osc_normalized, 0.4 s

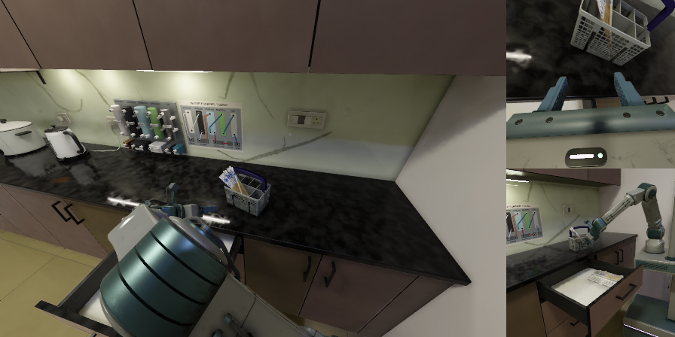R 467 368 975, 69 -47 -55, -23 -86 46, 69. Base. Camera 13 157 1469, 84 6 -54, 7 -100 0

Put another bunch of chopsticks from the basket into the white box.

[0.253, -0.092, 0.184, -0.204, -0.388, 0.078, -0.25, 0.000, 0.000, 0.000]
